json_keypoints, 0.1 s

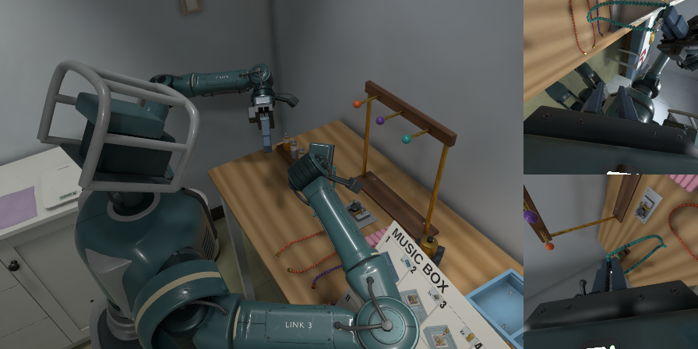R 460 -6 1064, 57 56 -59, -43 -41 -80, 6. L 389 173 1044, -36 -78 -51, -21 -46 86, 24. Base. Camera 60 -622 1690, 27 71 -65, 89 -44 -11
{"right": {"points": [391.2, -73.8, 1135.1, 465.7, -0.7, 1074.5, 454.5, -11.6, 1053.3]}, "left": {"points": [433.0, 267.2, 1104.4, 384.7, 163.2, 1062.8, 394.2, 183.5, 1024.5]}, "base": [0.0, 0.0, 0.000]}

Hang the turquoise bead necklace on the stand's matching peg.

{"right": {"points": [413.6, -80.3, 1169.9, 497.1, -30.0, 1099.3, 485.8, -36.6, 1084.1]}, "left": {"points": [433.0, 266.4, 1104.6, 384.6, 162.4, 1062.9, 394.2, 182.7, 1024.7]}, "base": [-0.2, -0.1, 0.000]}
